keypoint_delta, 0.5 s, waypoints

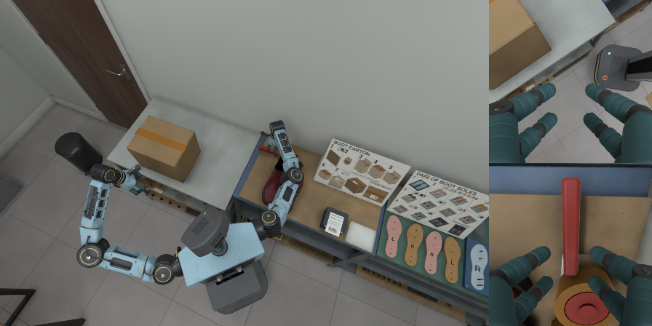R 173 1383 803, 0 100 0, 38 0 92, 40, tips 19 -28 130, 19 28 131, -19 28 131, -19 -28 131. L -478 1096 444, 29 94 19, 53 0 -85, 30, tips 19 23 131, 19 -23 131, -19 -23 131, -19 23 131. Base. Camera 1482, 0 89 45, 100 0 0

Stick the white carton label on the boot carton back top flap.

R500373485495500498497500507t500501500i500499500m500500500r500500500 L500500500502500496497500504t500500500i500500500m500499501r500501500 B500500500
